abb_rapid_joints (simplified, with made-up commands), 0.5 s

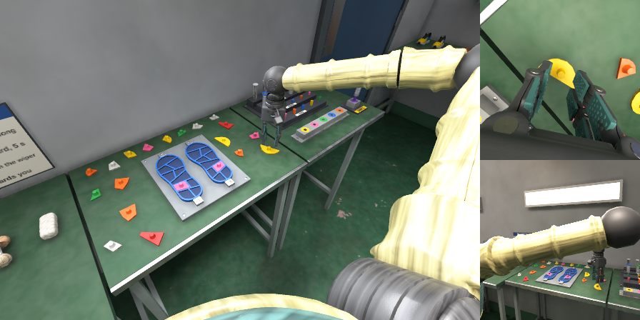R joints 136 69 30 105 -79 -72 -110, 657 -533 925, 0 0 -100, 69 72 0, 34. Torso joints 629. Base. Camera 120 -46 1482, 61 -39 -69, -54 -84 0
MoveAbsJ [136.4,69.5,30.3,105.3,-78.9,-72.0,-110.1], v10, fine, tool0;
g_MoveTo 34.2;
Set_torso [629.0];
Set_base [0.0,0.0,0.0];

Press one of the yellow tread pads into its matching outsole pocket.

MoveAbsJ [134.7,68.8,29.8,105.1,-79.3,-69.8,-109.9], v40, fine, tool0;
g_MoveTo 17.2;
